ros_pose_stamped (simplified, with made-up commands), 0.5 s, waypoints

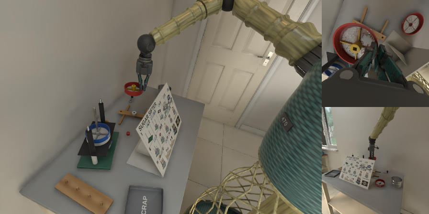R 725 -327 254, 0 1 -100, -96 -28 0, 7. Base. Camera 488 408 720, 12 -78 -61, -96 -26 14
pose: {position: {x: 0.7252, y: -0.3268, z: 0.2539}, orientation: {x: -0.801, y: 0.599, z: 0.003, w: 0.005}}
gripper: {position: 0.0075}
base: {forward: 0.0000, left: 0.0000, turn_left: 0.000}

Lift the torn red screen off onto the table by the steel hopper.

pose: {position: {x: 0.6906, y: -0.4899, z: 0.1409}, orientation: {x: -0.798, y: 0.603, z: 0.000, w: 0.003}}
gripper: {position: 0.0000}
